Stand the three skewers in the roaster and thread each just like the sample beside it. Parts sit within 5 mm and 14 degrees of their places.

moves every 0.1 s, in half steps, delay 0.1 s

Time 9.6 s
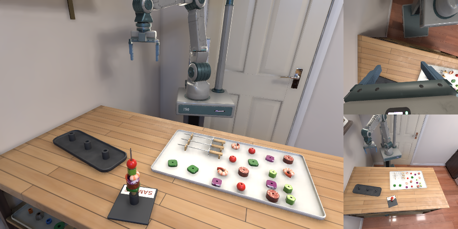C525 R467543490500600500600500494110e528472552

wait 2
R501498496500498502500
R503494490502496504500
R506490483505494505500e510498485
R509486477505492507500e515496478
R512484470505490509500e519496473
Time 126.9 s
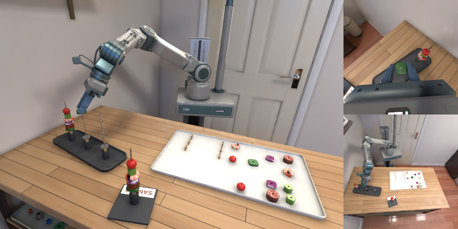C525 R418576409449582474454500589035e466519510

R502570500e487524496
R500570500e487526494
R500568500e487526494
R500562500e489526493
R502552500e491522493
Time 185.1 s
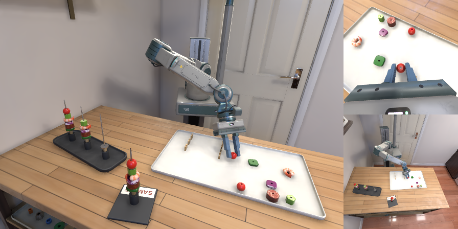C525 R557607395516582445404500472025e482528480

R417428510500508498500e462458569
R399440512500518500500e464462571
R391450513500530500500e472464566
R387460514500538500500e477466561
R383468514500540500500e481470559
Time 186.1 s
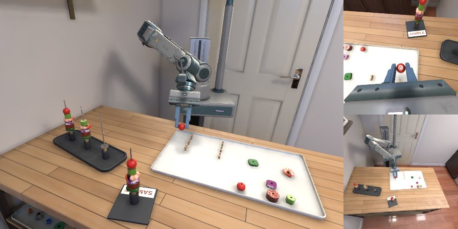C525 R507585401489582443402500519025e471513508

R381472517500542500500e498484532
R381472517500540500500e499488528
R383472518500540500500e501490522
R383472518500540502500e500492516
R381472519500540502500e499494510
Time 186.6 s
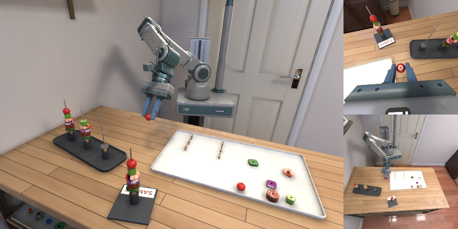C525 R477578405471582451415501552025e470510516

R383472518500540500500e499498504
R384472520500542500500e500502500
R384472520500542500500e499504494
R386472520500540502500e499508488
R393474517500532502500e497510488
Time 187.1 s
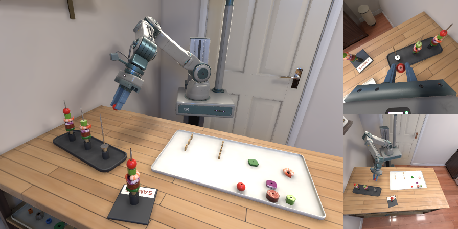C525 R447571410455582465439500579025e470510517

R407478515500524502500e495514489
R433484512500514500500
R457490507
R480494502
hold
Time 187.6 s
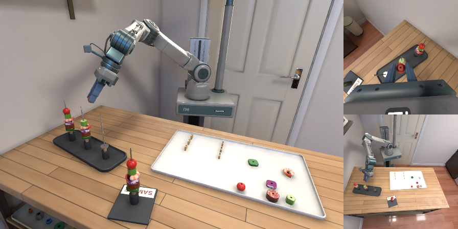C525 R426566413449582474454500589025e468513515

hold
R500500500
hold
R494500497
R485500492
R474502485
R468502482
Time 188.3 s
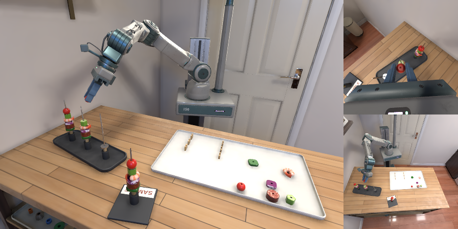C525 R424565412449582474454500589025e468513514

R470504486
R481506492
R492510497
R498512498
R500518500
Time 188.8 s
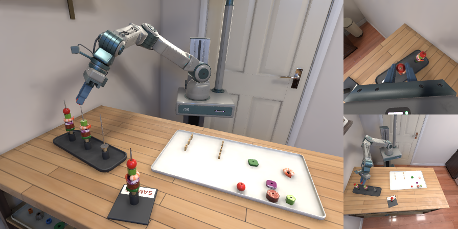C525 R418567409449582474454500589025e467517511

R500524500
R500534500e490514501
R500542500e488518501
R500546500e488518501
R498544502e490516499
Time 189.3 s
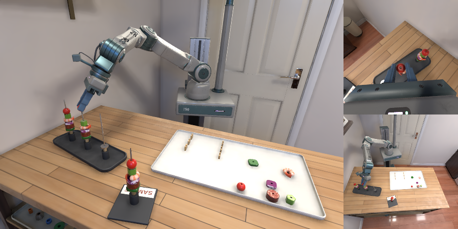C525 R418575409449582474454500589025e465520511

R500538500e492514499
R500528500
R502518500
hold
hold
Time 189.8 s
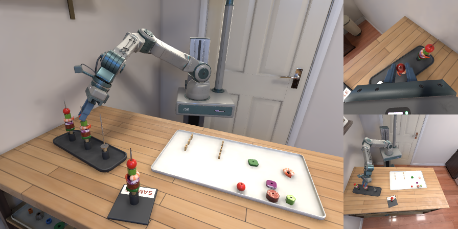C525 R418583409449582474454500589025e464523510

hold
R500500500500500500515
hold
hold
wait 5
R513496504
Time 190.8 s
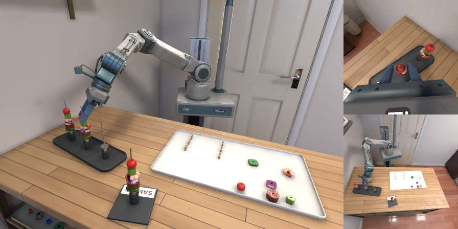C525 R418583409449582474454500589040e464523510

R528496511
R556494513
R582496514e516466516
R604500507500498500500e519466510
R613506502500496500500e520468502
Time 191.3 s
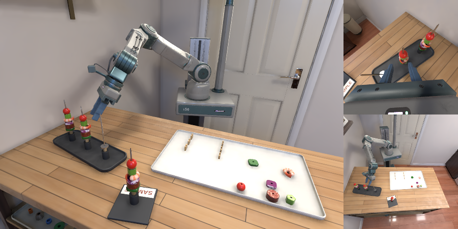C525 R431582412449582473454500589040e466517513

R618512494500488500500e521472493
R619516487502480500500e519480492
R619516483502476500500e516486486
R619518481500474498503e516490482
R620520479500474498500e515494478
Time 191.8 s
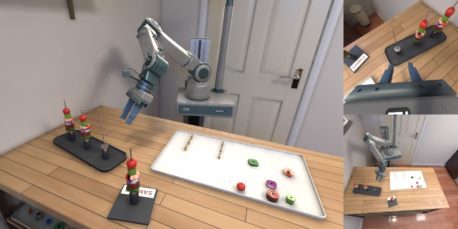C525 R461585410453582467442500581042e471511512

R618520479500474500500e517498472
R620518477500474500500e518498466
R618518479500474500500e520500463
R618518479500474500500e521504459
R618520479500474500503e523508457
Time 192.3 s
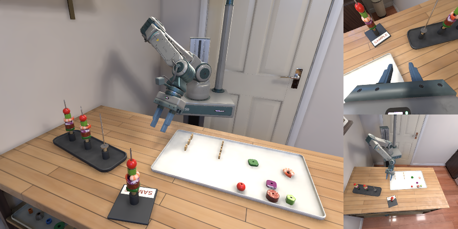C525 R491590405462582457425500566043e475510504

R618520479500474498500e524510453
R619520481502474498500e528512450
R619518481500474500500e532512448
R621520481500474500500e536516445
R621518481500474500500e537518443
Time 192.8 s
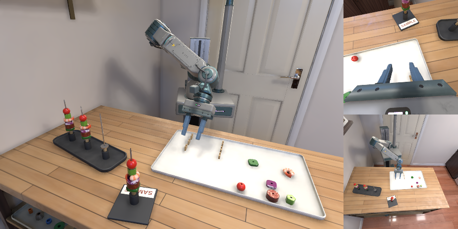C525 R521595401473582449412500547046e483512492

R618518479500474500500e539520443
R618518479500474500500e544522444
R619520481500474498503e548524446
R621520483500474498500e550526446
R619518483500474500500e554526447
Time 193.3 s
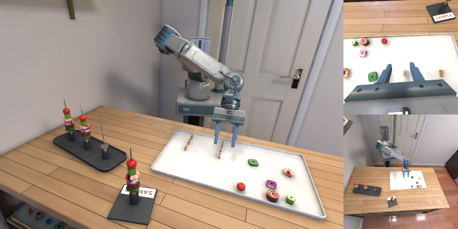C525 R552600396485582445403500526049e494518478

R611516482500478500500e556526451
R597516484500484500500e555524457
R571510489e544518468
R544506495
R520502498
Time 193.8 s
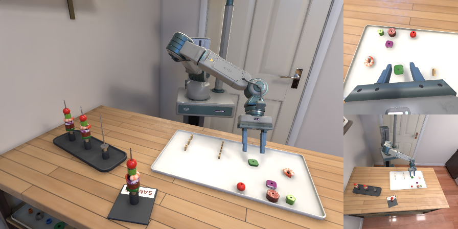C525 R576604393492582443401499513049e507524466

hold
hold
hold
R500510500500498500500
R500524500500498500497
R500540500
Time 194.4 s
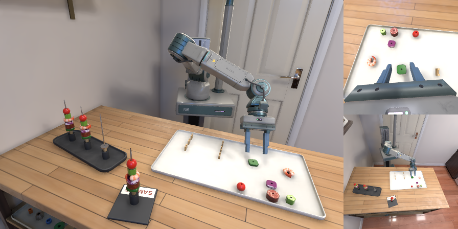C525 R577605392493582443401500512049e509524465

R500546500e498528486
R500542502500500500497
R500532500
R500516500
hold
